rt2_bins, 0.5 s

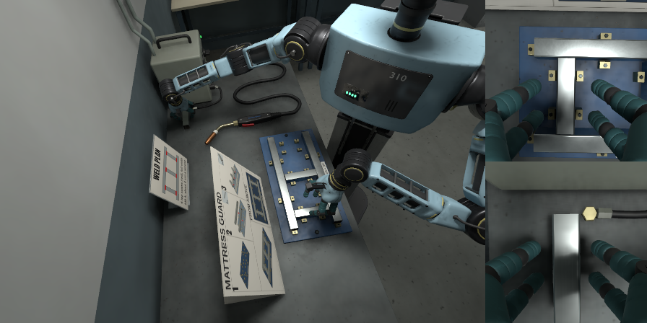R 248 -729 841, -24 -24 -94, -71 70 0, 48, tips 19 -32 131, 19 32 131, -19 32 131, -19 -32 131. L 344 -1 912, 25 -24 -94, -70 -72 0, 47, tips 18 32 131, 19 -32 131, -19 -32 131, -19 32 131. Base. Camera 690 54 1668, -38 -39 -84, -60 80 -9

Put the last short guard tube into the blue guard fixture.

0 128 128 121 128 128 128 146 128 128 128 128 128 128 128 128 128 128 128 128 128 128 128 128 128 128 145 128 128 128 128 128 128 128 128 128 128 128 128 128 128 128
